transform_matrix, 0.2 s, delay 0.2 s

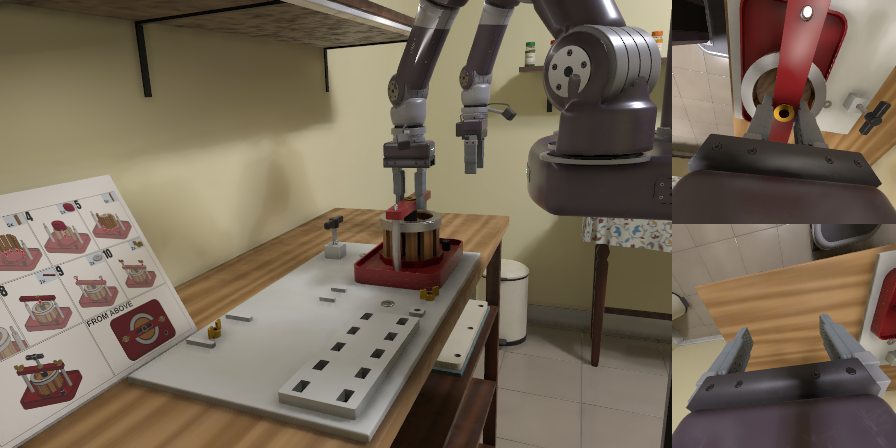R 323 -433 1029, 0 0 -100, 0 100 0, 94. L 389 -75 1005, 0 -1 -100, 100 0 0, 32. Base. Camera 80 936 1222, 42 -88 -24, -91 -42 -5
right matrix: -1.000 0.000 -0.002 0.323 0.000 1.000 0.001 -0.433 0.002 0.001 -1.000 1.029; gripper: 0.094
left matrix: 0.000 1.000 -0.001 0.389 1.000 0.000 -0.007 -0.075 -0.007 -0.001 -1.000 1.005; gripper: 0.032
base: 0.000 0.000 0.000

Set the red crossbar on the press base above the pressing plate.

right matrix: -1.000 0.000 -0.001 0.323 0.000 1.000 0.000 -0.433 0.001 0.000 -1.000 1.029
left matrix: 0.000 1.000 -0.002 0.389 1.000 0.000 -0.006 -0.074 -0.006 -0.002 -1.000 1.005; gripper: 0.046
base: 0.000 0.000 -0.001
